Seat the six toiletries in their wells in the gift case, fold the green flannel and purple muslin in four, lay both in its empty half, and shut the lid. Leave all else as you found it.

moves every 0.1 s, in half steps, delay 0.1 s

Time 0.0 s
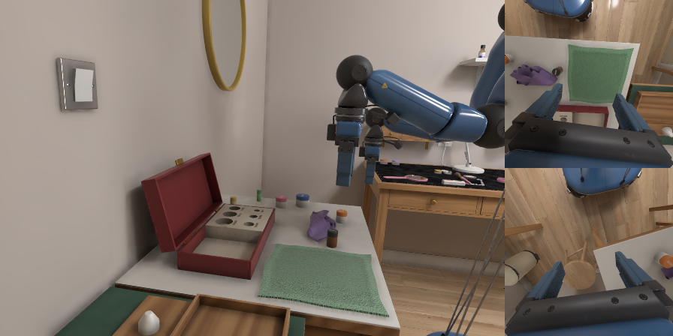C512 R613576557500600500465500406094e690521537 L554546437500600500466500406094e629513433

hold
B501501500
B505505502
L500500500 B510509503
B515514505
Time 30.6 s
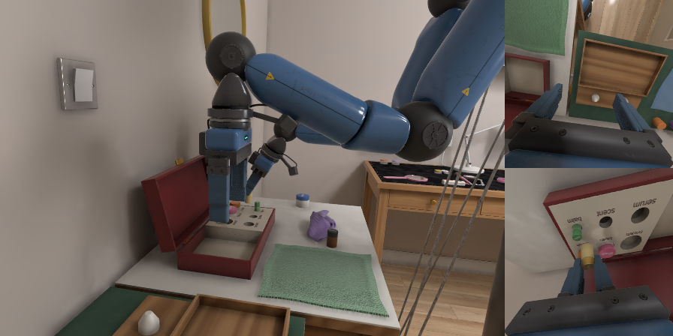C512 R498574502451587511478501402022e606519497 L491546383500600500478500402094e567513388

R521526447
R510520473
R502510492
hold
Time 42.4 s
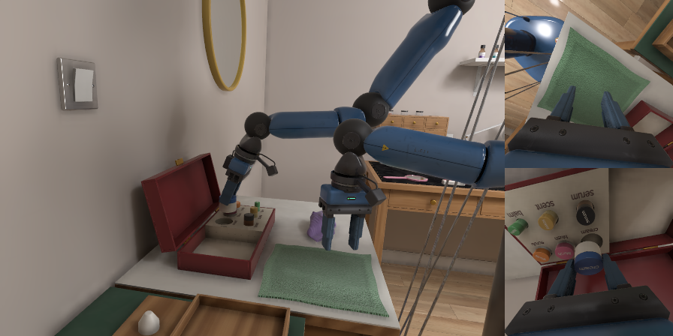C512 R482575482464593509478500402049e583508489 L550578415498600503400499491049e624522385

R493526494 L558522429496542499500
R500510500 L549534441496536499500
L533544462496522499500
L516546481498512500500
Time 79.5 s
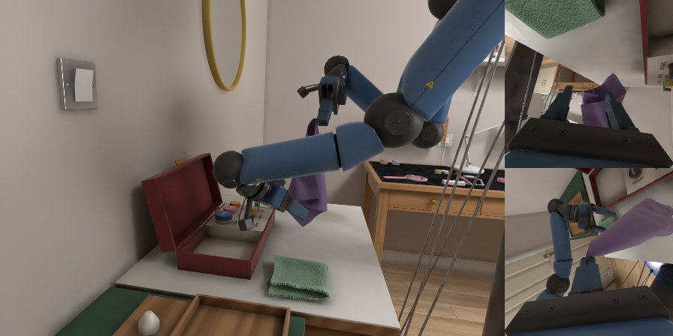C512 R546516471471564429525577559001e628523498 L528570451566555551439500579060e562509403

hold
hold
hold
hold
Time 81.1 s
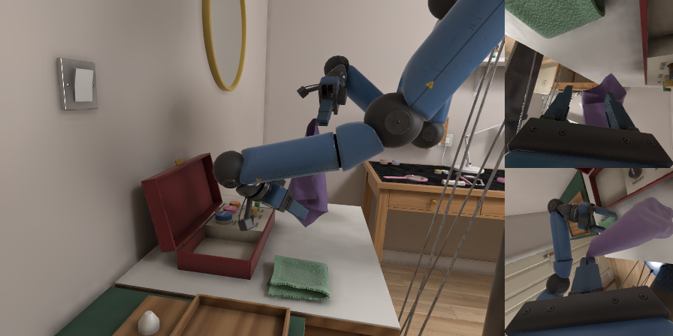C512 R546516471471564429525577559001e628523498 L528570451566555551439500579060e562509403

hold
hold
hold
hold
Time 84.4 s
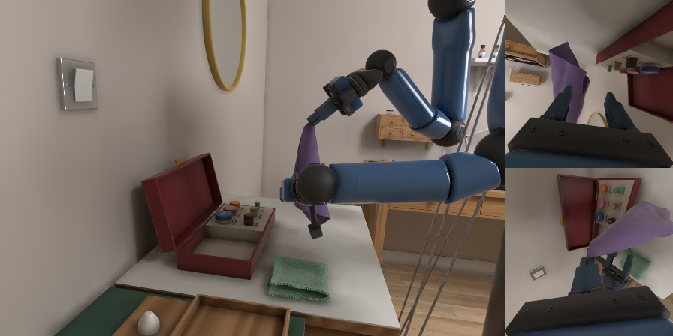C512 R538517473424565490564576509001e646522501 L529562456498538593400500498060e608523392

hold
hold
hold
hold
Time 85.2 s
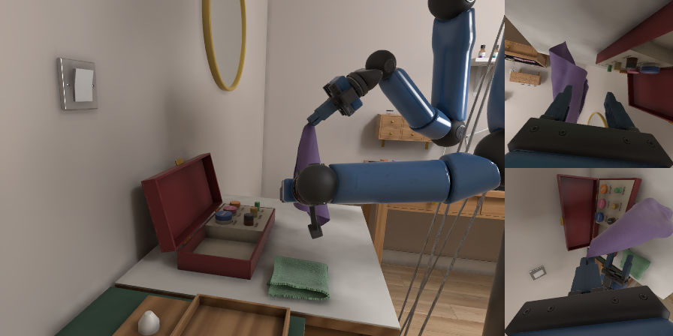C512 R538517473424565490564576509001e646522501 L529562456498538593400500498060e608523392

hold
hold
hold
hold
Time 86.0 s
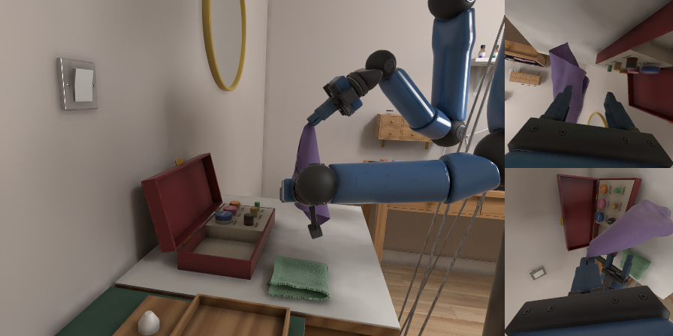C512 R538516472424565490564576509001e646522501 L529562456499538593400500498060e608523391

R500500500 L489510522500518500500
L489508522500516500500
L494508527500514500500
L499508533500510500500
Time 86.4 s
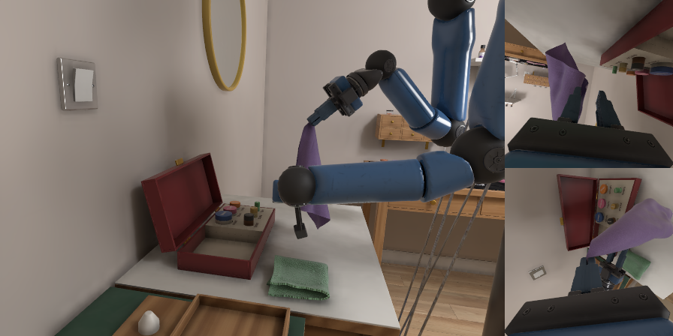C512 R538517473424565490564576509001e646522501 L527564461510538592401500511030e599522393

L502506537500506500500
L506502540
L507502542
L506504538
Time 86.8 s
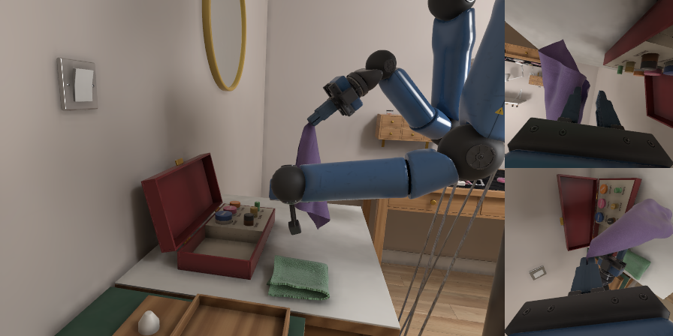C512 R538517472424565490564576509001e646522501 L528565470514537592401500515030e594522395

L504502521
hold
L500498500
L500498500500500500470
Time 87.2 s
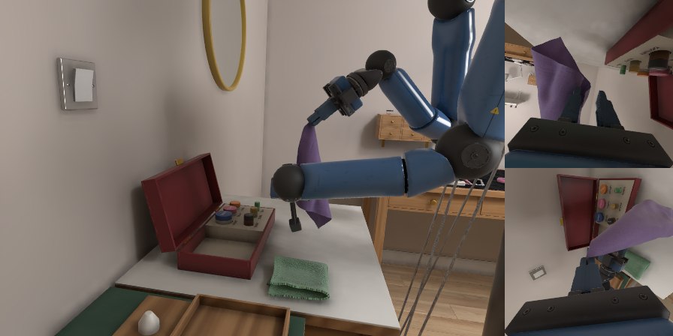C512 R538517473424565490564576509001e646522501 L528566474514537592401500515030e593522396

L500500500
hold
hold
hold
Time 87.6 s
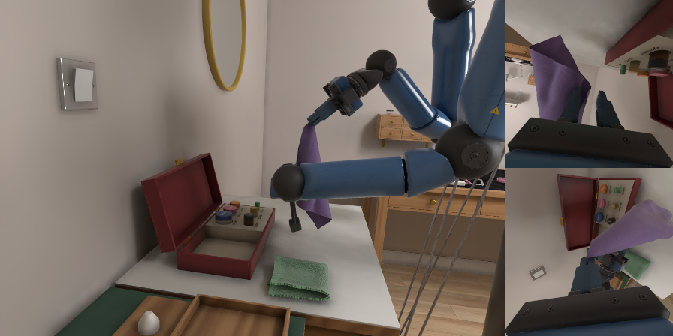C512 R538517472424565490564576509001e646522501 L528566474514537592401500515025e593521396

hold
hold
hold
hold
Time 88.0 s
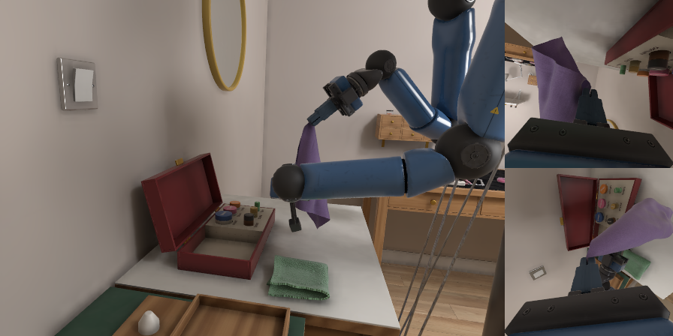C512 R538517472424565490564576509001e646522501 L528566474514537592401500515002e593521396

hold
hold
hold
hold
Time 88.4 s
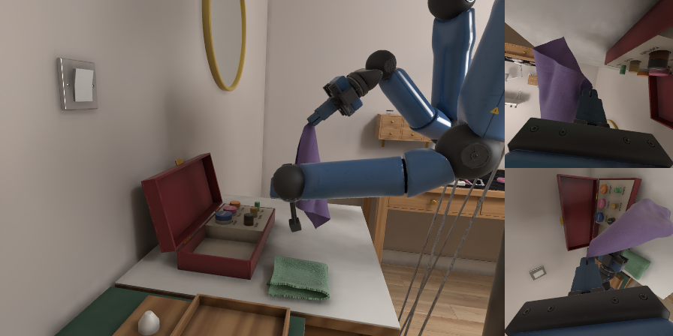C512 R538517473424565490564576509001e646522501 L528566474514537592401500515002e593521396

hold
hold
hold
hold
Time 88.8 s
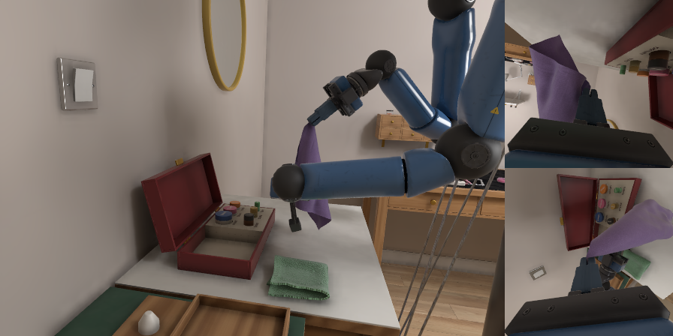C512 R538517472424565490564576509001e646522501 L528566474514537592401500515002e593521396

hold
hold
hold
hold
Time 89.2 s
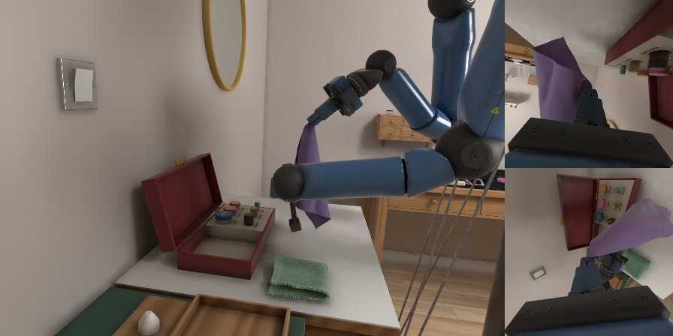C512 R538517472424565490564576509001e646522501 L528566474514537592401500515002e593521396

hold
hold
hold
hold
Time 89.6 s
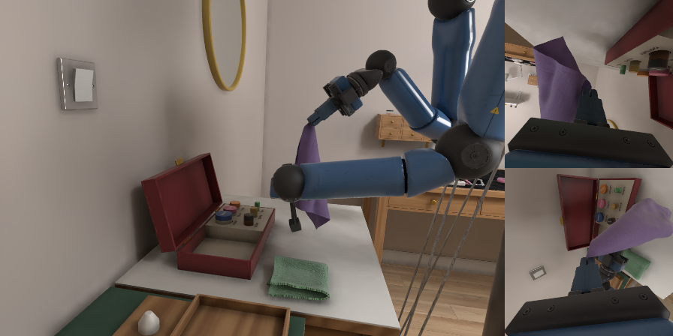C512 R538517472424565490564576509001e646522501 L528566474514537592401500515002e593521396

hold
hold
hold
R499500512498502512500 L497496493491500502500
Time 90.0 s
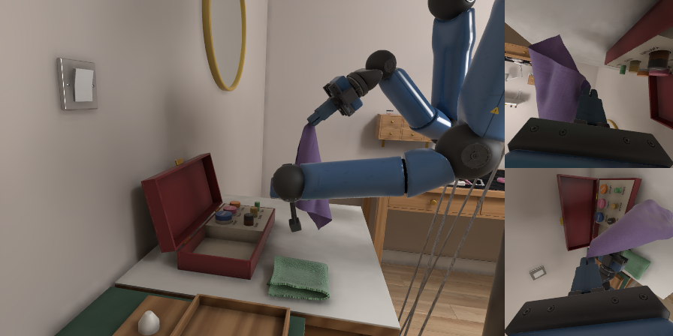C512 R538517472424565490564576509001e646522501 L528566474514537592401500515002e593521396

R498500528495500522500 L494494482480498506500
R500504549497500514500 L492486470469496512500
R500510566500500498500 L491478457462496514500
R497520571502500488500 L488466448458496514500
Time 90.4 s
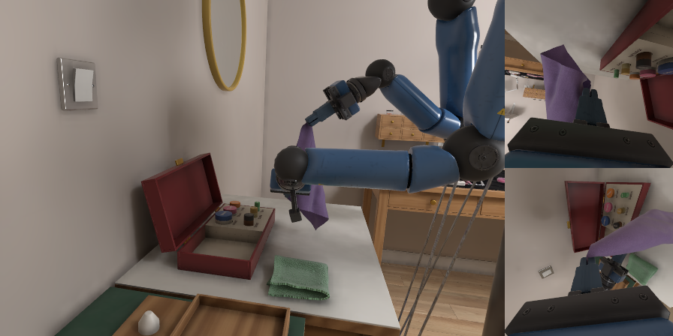C512 R538518481419558489557582507001e655520502 L527563469509554584401496513002e596522395

R491530572503498484500 L488458448458496514500
R488544567505488487500 L491448455460496514500
R488552559506476491500 L496442462460498514500
R490552549508464493500 L498440473462500514500
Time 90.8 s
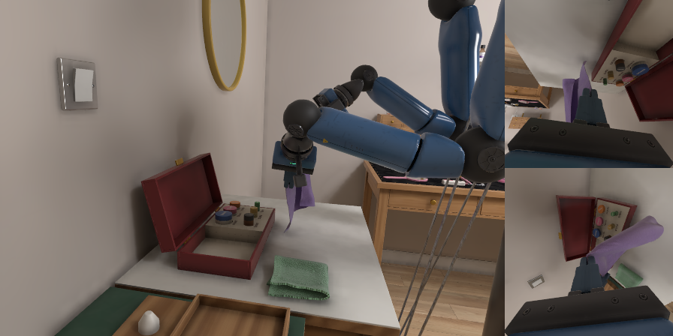C512 R536525495426565485564576514001e652521494 L525553458499577563401489512002e599522395

R490546539509454494500 L499440485463500512500
R490540529510450492500 L497446493465500511500
R489534522510448492500 L496456499469502512500
R490522516510448492500 L493470505478502508500
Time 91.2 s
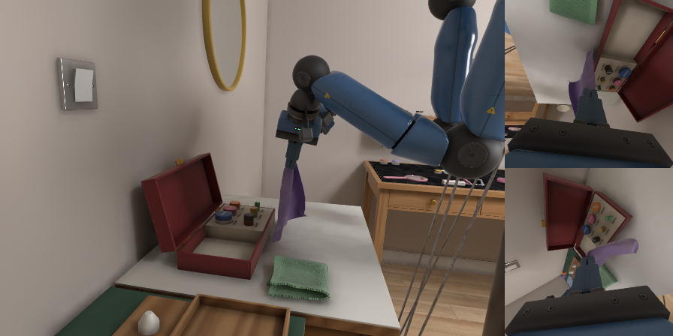C512 R534535503438570465558571540001e640523493 L524541455491591540403483516002e595522398

R493508513510448492500 L491482506489502504500
R498498512510448492500 L491490506495504503500
R498494512510450492500 L491492504
R498494510508462493500 L493496505500504500500
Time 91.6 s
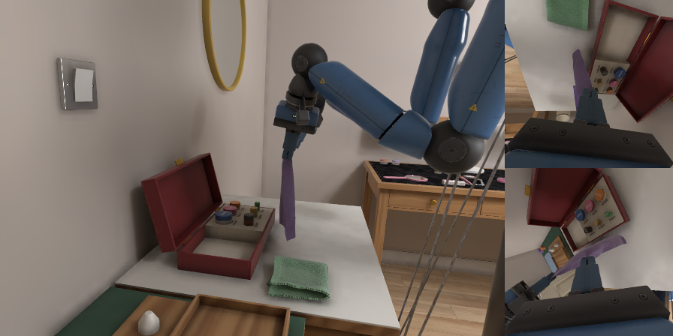C512 R532537506460576449540564565001e624522501 L522537456488594532404481519002e590520402

R499496506505474497500 L495498505
R500498502502486498500 L498498502
hold
hold
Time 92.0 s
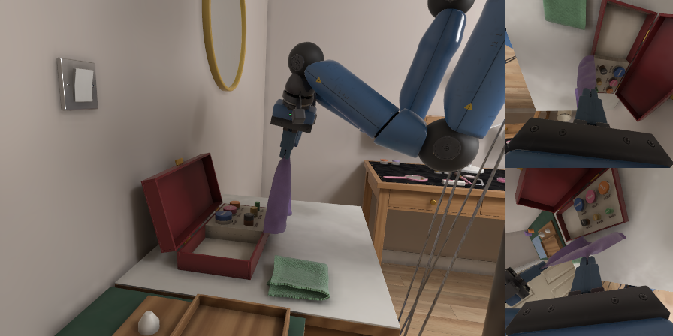C512 R532537508471579446530561573001e615521506 L521537457489594532404482520002e588520403

R502500500
hold
hold
hold
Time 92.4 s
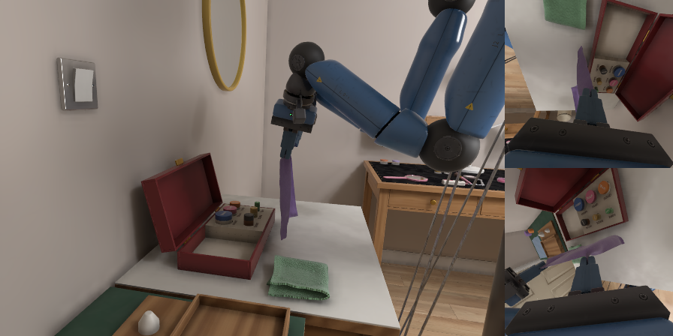C512 R532537508471579446530561573001e615521506 L521537457489594532404481520002e588520403

hold
hold
hold
hold
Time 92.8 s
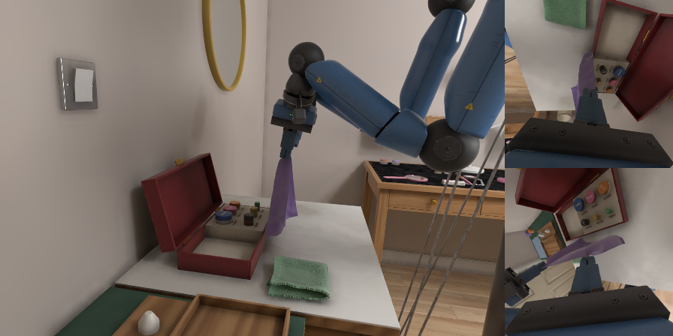C512 R532537508471579446530561573001e615521506 L521537457489594532404481520002e588520403

hold
hold
hold
hold
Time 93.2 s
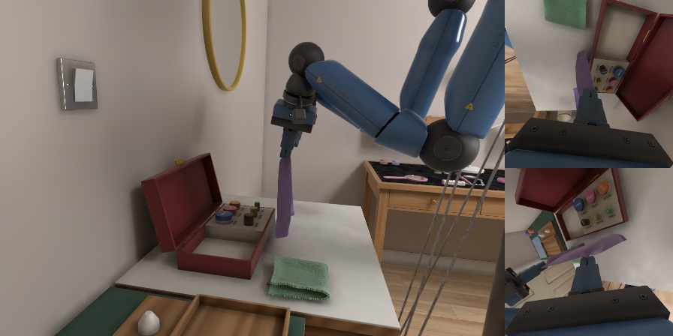C512 R532537508471579446530561573001e615521506 L521537457489594532404481520002e589520403

hold
hold
hold
hold
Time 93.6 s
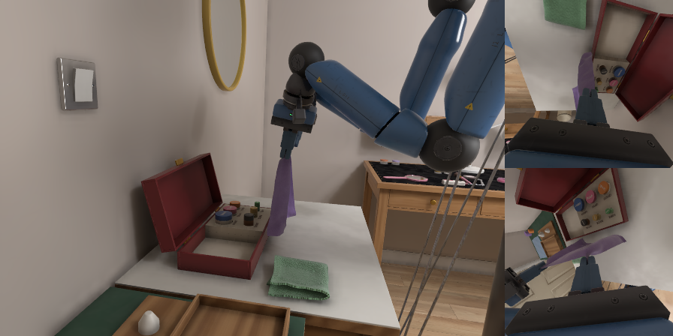C512 R532537508471579446530561573001e615521506 L521537457489594532404481520002e589520403

hold
hold
hold
hold
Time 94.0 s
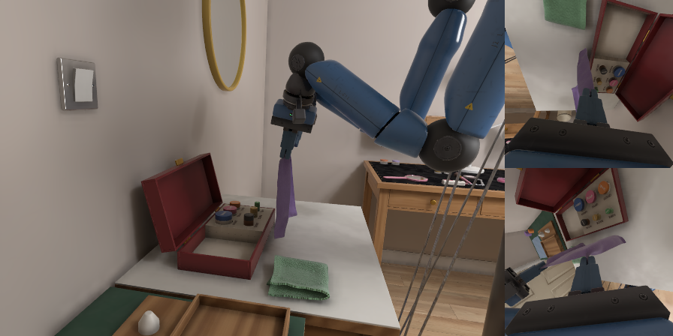C512 R532537508471579446530561573001e615521506 L521537457489594532404481520002e589520403

hold
hold
hold
hold
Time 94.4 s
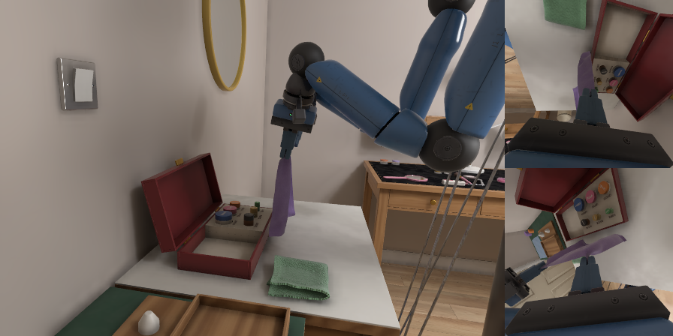C512 R532537508471579446530561573001e615521506 L521537457489594532404481520002e589520403

hold
hold
hold
hold
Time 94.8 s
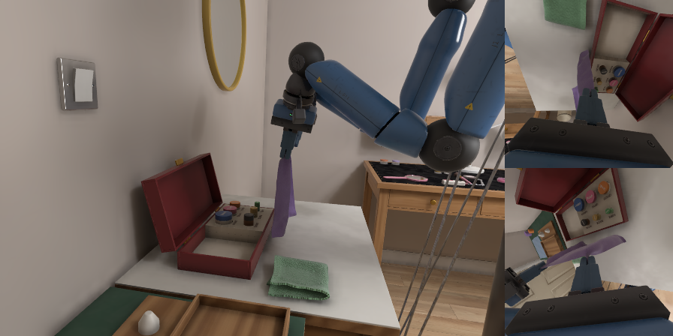C512 R532537508471579446530561573001e615521506 L521537457489594532404481520002e589520403

hold
hold
hold
hold
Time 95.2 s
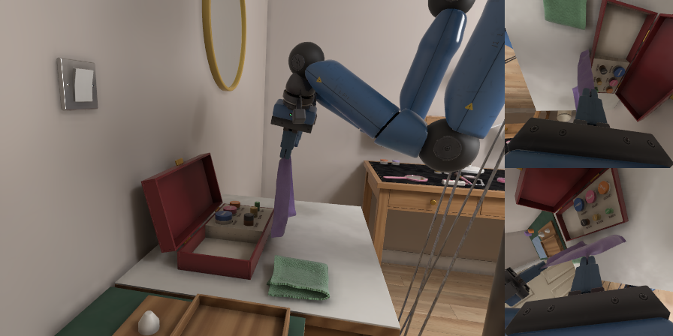C512 R532537508471579446530561573001e615521506 L521537457489594532404481520002e589520403

hold
hold
hold
hold
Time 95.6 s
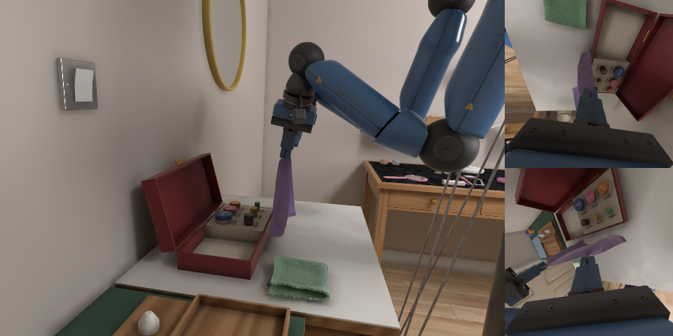C512 R532537508471579446530561573001e615521506 L521537457489594532404481520002e589520403

hold
hold
hold
R506532499510500490500 L506530499506502489500
R513566497519502479500 L513564497511502478500
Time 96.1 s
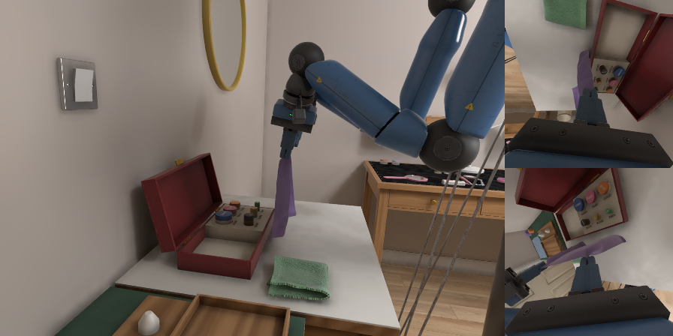C512 R532537508471579446530561573001e615521506 L521537457489594532404481520002e589520403

R526580493521504478500 L524580493510502473500
R541580490523504478500 L537578491505502477500
R558570488520502484500 L556570487499502487500
R570558486516500491500 L571558484493500496500
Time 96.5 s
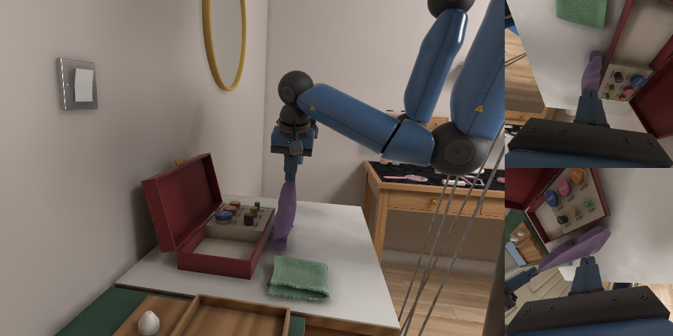C512 R538553506484590459541544580001e619522502 L526553456506592538402498521002e592521400

R577552486514500493500 L577552484490500500500
R577550484511502494500 L579550482489500502500
R577548484511502494500 L577548482487500503500
R575548483512500492500 L575550483487500503500
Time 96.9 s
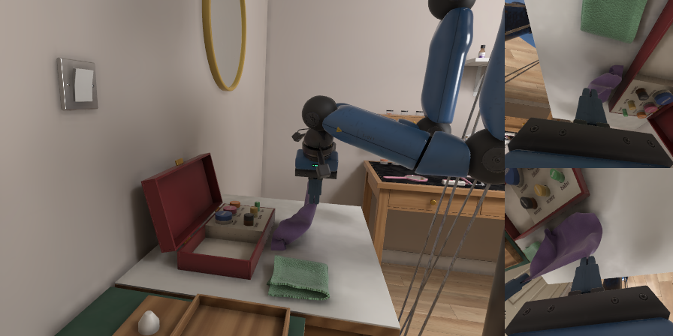C512 R554565503489594469543533584001e635523496 L543565453507595532402500521002e606523393

R575550483514500493500 L575550483487502501500
R577550484513500495500 L577550482487502501500
R577548484511500494500 L577548484487500501500
R575548483511500494500 L575548483489500502500
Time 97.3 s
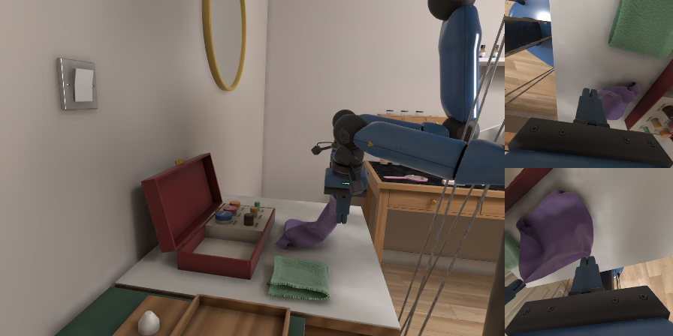C512 R570576499494597478545522587001e652521492 L559577449505597522402500522002e617522384

R565542485509500496500 L565542485491500502500
R552532488507500495500 L552532486491500502500
R528518494505500497500 L528518494
L508506500
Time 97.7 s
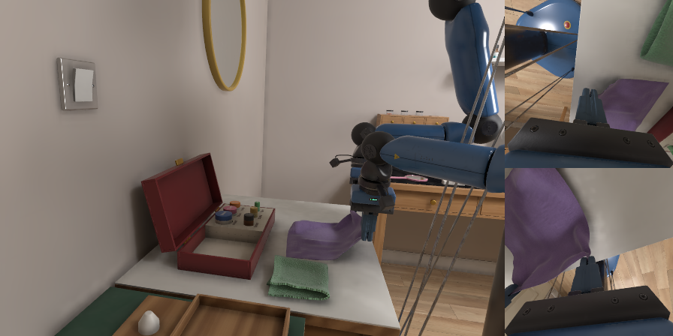C512 R585586496497599486546514588001e665517491 L574586445503599514402500522002e622520375

hold
hold
hold
hold
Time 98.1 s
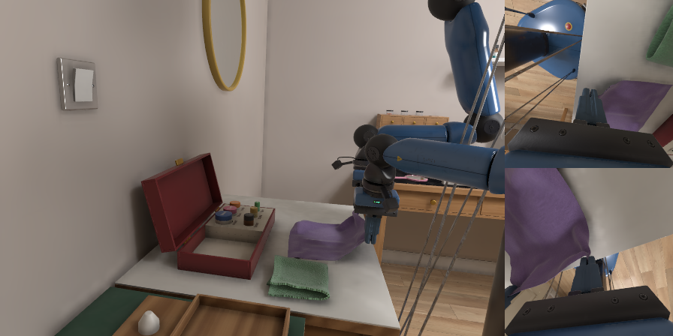C512 R586586496498599486546513588001e665517491 L575587445503599514402500522002e622520374

hold
R515494497 L511496496
R530490494 L522494494
R537488491 L526494493
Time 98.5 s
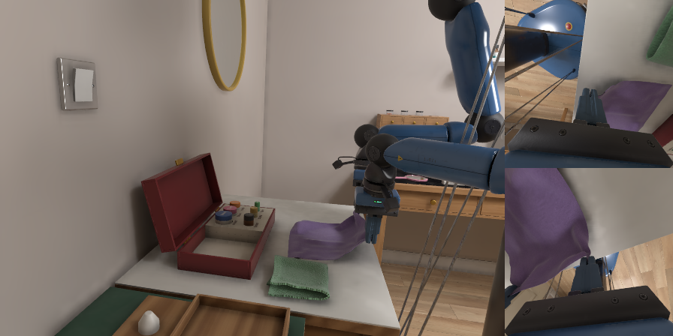C512 R587586495498599486546513588001e667516491 L576586445503599514402500522002e622520373

R537488491 L526492495
R536488493 L526494495
R530490494 L521494496
R517494495 L511496498
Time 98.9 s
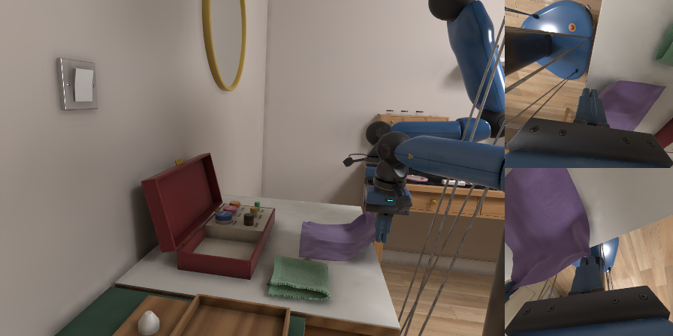C512 R595583494497599486546513588001e675513490 L582585444503599514402500522002e623519369

hold
hold
L500500500
hold
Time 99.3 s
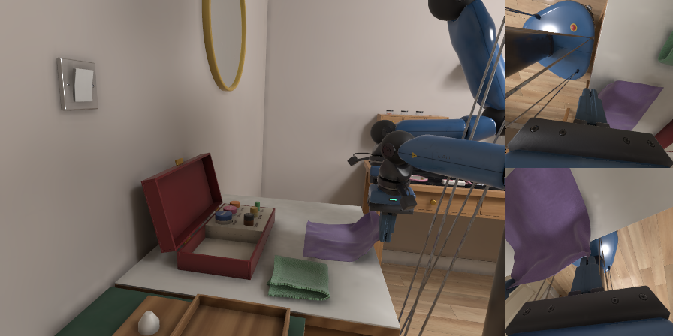C512 R597583493498599486546513588001e677511490 L583584443503599514402500522002e624519368

R496500501 L496500501
R469502510 L474500509
R441506520498498502500 L450502516502498498500
R421514526496498501500 L428506523504498499500
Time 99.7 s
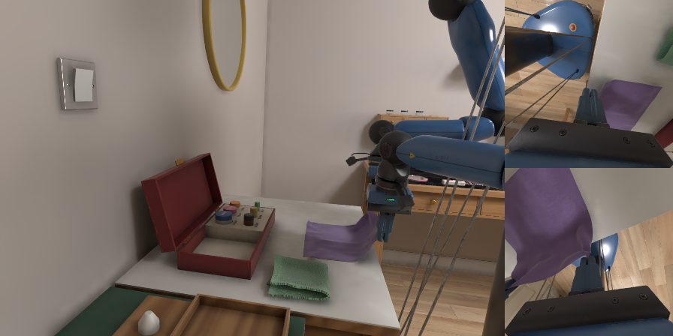C512 R595583494497599486546514588001e674513490 L581584444503599514402500522002e623519370

R408518529 L417512527504498499500
R406524529498500500500 L417520527
R411528526 L421524526
R428524523 L436522521
